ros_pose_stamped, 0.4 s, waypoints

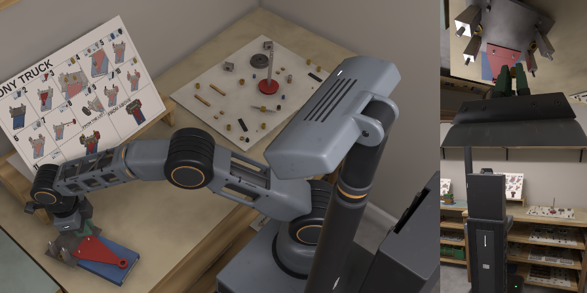R 499 326 83, -14 -14 -98, 70 -71 0, 12. Base. Camera -205 616 1186, 43 -49 -76, -75 -66 0
pose: {position: {x: 0.4992, y: 0.3256, z: 0.0827}, orientation: {x: 0.921, y: 0.377, z: -0.093, w: 0.039}}
gripper: {position: 0.0119}
base: {forward: 0.0000, left: 0.0000, turn_left: 0.000}

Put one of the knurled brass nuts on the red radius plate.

pose: {position: {x: 0.5002, y: 0.3265, z: 0.0645}, orientation: {x: 0.921, y: 0.377, z: -0.094, w: 0.039}}
gripper: {position: 0.0089}
